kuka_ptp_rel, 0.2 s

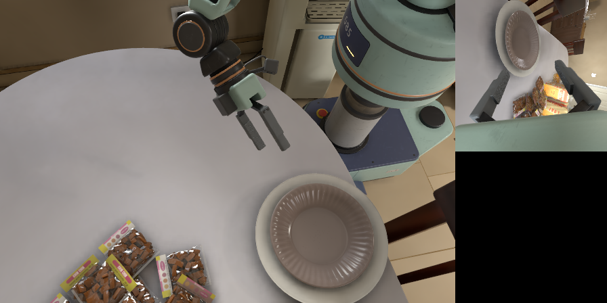R joints -6 49 13 102 53 62 -54, 464 315 174, -41 73 -54, -27 47 84, 80. Torso joints 149. Camera 613 598 785, -10 -41 -90, -98 19 2

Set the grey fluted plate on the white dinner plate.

END
